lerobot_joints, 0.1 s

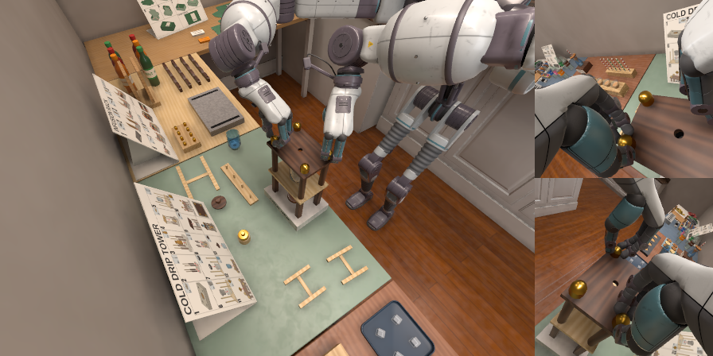R joints 117 39 -84 82 121 -77 -56, 759 -107 332, 0 -2 -100, -15 99 -2, 14, tips 21 41 152, 34 75 154, 9 76 153. L joints 145 22 -115 111 85 -93 131, 672 28 331, -1 0 -100, -66 -75 0, 14, tips 22 -41 152, 34 -76 154, 8 -75 153. Torso joints 469. Base. Camera 1063 317 861, -31 -49 -82, -81 58 -4
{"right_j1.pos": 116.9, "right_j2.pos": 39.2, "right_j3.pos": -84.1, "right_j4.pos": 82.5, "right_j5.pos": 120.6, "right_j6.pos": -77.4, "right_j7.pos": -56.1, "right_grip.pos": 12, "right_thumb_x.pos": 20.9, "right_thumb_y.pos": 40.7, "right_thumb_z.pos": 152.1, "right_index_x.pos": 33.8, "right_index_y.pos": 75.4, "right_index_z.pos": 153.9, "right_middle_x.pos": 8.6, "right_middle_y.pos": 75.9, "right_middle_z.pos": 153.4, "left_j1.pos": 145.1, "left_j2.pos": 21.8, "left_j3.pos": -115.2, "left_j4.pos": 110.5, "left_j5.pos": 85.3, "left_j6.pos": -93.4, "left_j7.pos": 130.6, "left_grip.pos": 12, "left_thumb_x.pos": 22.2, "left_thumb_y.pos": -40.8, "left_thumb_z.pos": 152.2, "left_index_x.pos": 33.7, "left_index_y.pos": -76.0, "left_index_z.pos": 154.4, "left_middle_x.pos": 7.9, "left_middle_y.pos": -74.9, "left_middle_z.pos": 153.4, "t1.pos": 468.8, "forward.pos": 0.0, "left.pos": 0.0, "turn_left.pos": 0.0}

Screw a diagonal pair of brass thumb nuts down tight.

{"right_j1.pos": 119.8, "right_j2.pos": 44.8, "right_j3.pos": -88.3, "right_j4.pos": 92.5, "right_j5.pos": 111.0, "right_j6.pos": -62.3, "right_j7.pos": -29.0, "right_grip.pos": 0, "right_thumb_x.pos": 24.9, "right_thumb_y.pos": 68.2, "right_thumb_z.pos": 142.1, "right_index_x.pos": 30.8, "right_index_y.pos": 60.9, "right_index_z.pos": 148.9, "right_middle_x.pos": 7.7, "right_middle_y.pos": 62.2, "right_middle_z.pos": 147.6, "left_j1.pos": 145.4, "left_j2.pos": 28.3, "left_j3.pos": -114.9, "left_j4.pos": 116.9, "left_j5.pos": 75.2, "left_j6.pos": -81.9, "left_j7.pos": 111.2, "left_grip.pos": 0, "left_thumb_x.pos": 24.9, "left_thumb_y.pos": -68.6, "left_thumb_z.pos": 141.6, "left_index_x.pos": 30.8, "left_index_y.pos": -60.2, "left_index_z.pos": 149.2, "left_middle_x.pos": 7.7, "left_middle_y.pos": -62.4, "left_middle_z.pos": 147.9, "t1.pos": 468.6, "forward.pos": -0.1, "left.pos": 0.0, "turn_left.pos": 0.0}
